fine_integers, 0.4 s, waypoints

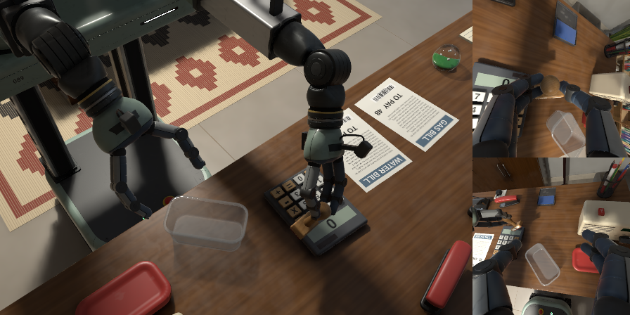R 645 -132 270, 69 17 -70, 12 -99 -12, 95, tips 0 -57 145, 12 56 146, -12 56 146. L 777 87 146, 48 -39 -78, 8 -87 48, 22, tips 0 20 145, 12 -19 147, -12 -19 147. Camera 1029 -300 859, -48 38 -79, 62 78 -1
64539,-13170,27037,-27603,-948,-11349,9505,0,-5659,14550,1152,5556,14628,-1151,5556,14628,77734,8703,14637,25844,2680,6414,2193,0,1965,14532,1152,-1949,14677,-1151,-1927,14664

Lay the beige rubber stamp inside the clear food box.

65591,-6678,23029,-26072,3426,-11163,9584,0,-5670,14515,1152,5601,14621,-1151,5601,14621,74289,4999,15960,24292,5897,4139,751,0,413,13956,1152,-700,14292,-1152,-673,14272
